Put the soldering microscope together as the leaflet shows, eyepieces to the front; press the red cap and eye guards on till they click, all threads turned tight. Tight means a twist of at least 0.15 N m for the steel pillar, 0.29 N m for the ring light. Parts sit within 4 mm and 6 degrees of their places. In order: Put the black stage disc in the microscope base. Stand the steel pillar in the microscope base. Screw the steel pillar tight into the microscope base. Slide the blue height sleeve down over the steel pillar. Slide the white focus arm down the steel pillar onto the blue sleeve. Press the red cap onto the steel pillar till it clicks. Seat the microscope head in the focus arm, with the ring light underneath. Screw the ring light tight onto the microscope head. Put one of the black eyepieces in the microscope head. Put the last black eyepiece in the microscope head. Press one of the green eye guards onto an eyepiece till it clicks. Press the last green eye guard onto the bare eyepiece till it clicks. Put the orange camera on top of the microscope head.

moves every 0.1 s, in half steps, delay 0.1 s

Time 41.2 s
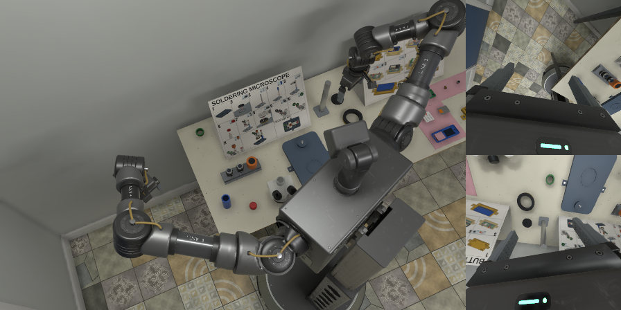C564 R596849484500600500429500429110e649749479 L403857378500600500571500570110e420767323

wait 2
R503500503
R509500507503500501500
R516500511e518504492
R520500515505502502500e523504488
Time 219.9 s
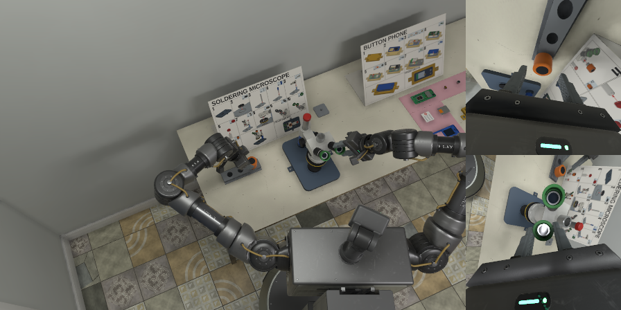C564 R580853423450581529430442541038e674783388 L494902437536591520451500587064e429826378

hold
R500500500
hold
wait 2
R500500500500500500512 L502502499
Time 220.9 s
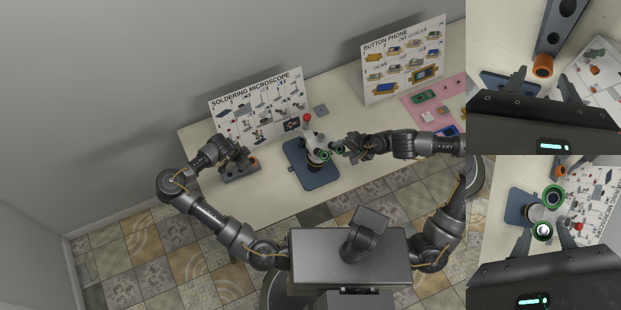C564 R579853423450581529430442541050e674783388 L496906438536591520451500587064e430827379

L517540508
L514532507
L509520505
hold
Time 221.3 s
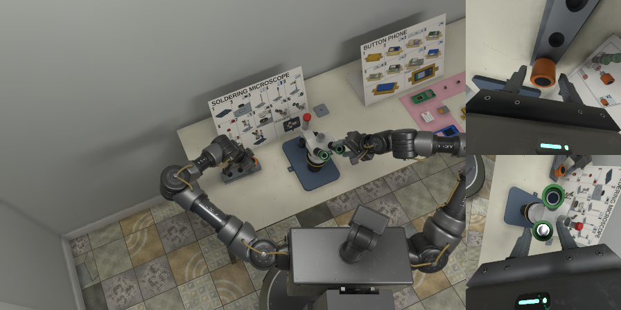C564 R579853423450581529430442541050e674783387 L499914439536591520451500587064e433831384

hold
L500498500500500500469
hold
hold
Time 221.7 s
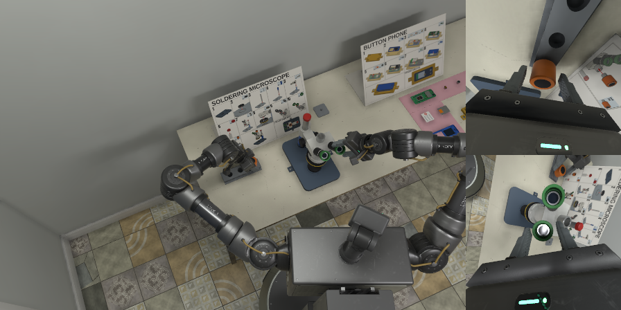C564 R580853423450581529430442541050e674783387 L499914439536591520451500587060e433832384

hold
hold
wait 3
R512482493 L501478497
R527466486500502500500 L502454499
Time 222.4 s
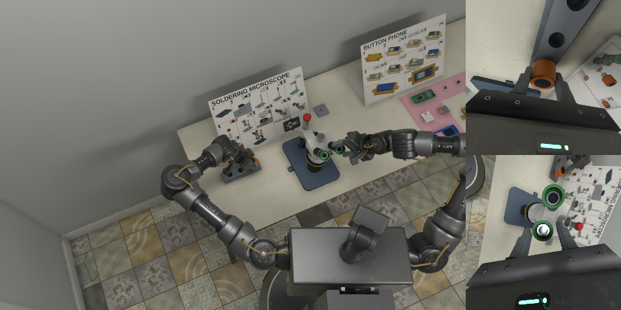C564 R580853423450581529430442541050e674783388 L499914439535591519451500587044e433832384

R550452480498504501500 L504430498
R570454480496506502500 L508420499e502456490
R599466487491512504500 L519416498e508448494
R621484493490518507500 L534418498500502500500
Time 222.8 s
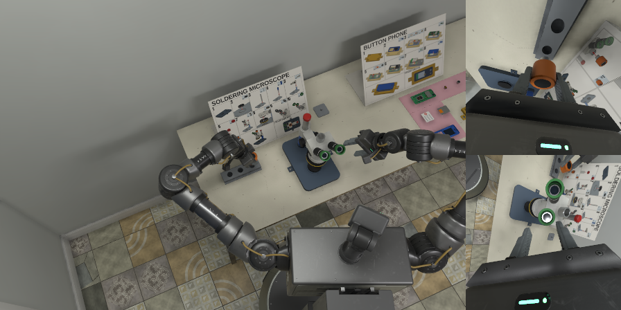C564 R590844420450582530431442544050e683781380 L500901439536591520451500587044e433826383

R629494496488520507500e604544433 L556416498501504502500
R621498497488518507500e589546435 L573412497501504502500
R595498498491514504500 L581410495503504501500
R565500498493510503500 L580412493502504499500
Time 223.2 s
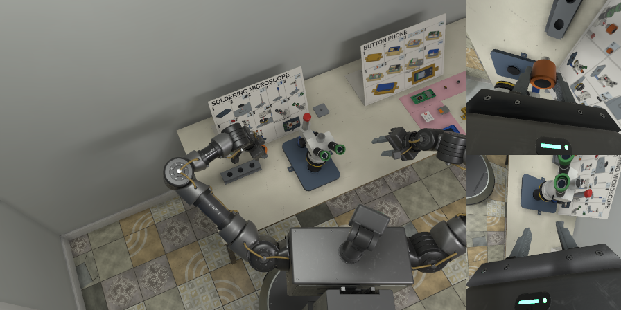C564 R615843419449581529441443557050e702789367 L512884439535592520453499588044e438815385

R530500500496506500500 L581412495500506500500
R509500500 L579414496500504500500
L583412496500504500500
L583410496502504499500
